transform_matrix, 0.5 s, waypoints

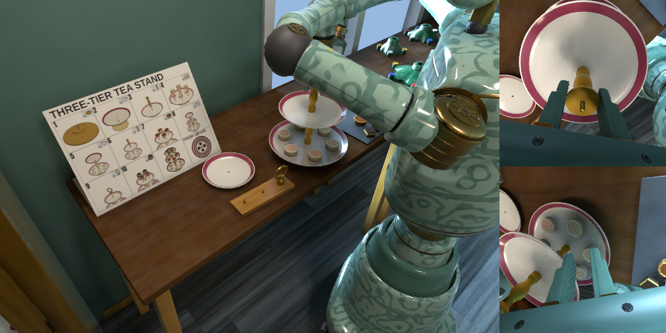R 449 -175 199, 7 41 -91, -16 -89 -42, 19. L 412 -26 237, 0 0 -100, -99 -13 -1, 35. Base. Camera 119 848 752, 37 -64 -67, -87 -50 0
right matrix: 0.984 -0.162 0.071 0.449 -0.177 -0.893 0.415 -0.175 -0.003 -0.421 -0.907 0.199; gripper: 0.019
left matrix: 0.126 -0.992 0.005 0.412 -0.992 -0.126 0.005 -0.026 -0.004 -0.005 -1.000 0.237; gripper: 0.035
base: 0.000 0.000 0.000

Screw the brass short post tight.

right matrix: 0.984 -0.162 0.072 0.449 -0.177 -0.893 0.413 -0.174 -0.003 -0.419 -0.908 0.199
left matrix: -0.874 -0.486 -0.003 0.412 -0.486 0.874 0.006 -0.025 0.000 0.007 -1.000 0.236; gripper: 0.025
